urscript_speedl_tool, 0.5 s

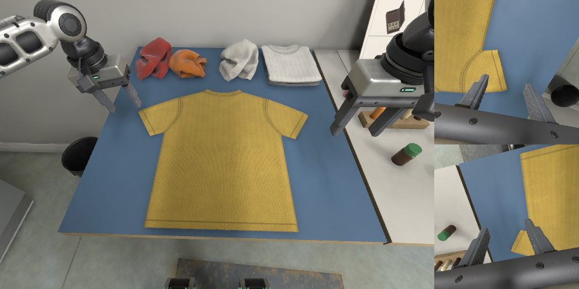R 245 289 238, 0 100 0, -100 0 1, 60. L -238 386 395, 17 99 3, -98 17 -8, 60. Base. Head 0 55. Camera 542, 0 82 57, 100 0 0

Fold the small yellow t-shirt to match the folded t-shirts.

speedl(in_tool([0.000, 0.000, 0.000, 0.00, 0.00, 0.00]), a=5) # right
rq_move(117) # right
speedl(in_tool([-0.054, -0.055, -0.034, -0.26, -0.10, 0.19]), a=5) # left
rq_move(116) # left
set_base([0.000, 0.000, 0.000])
set_head([0.00, 0.00])
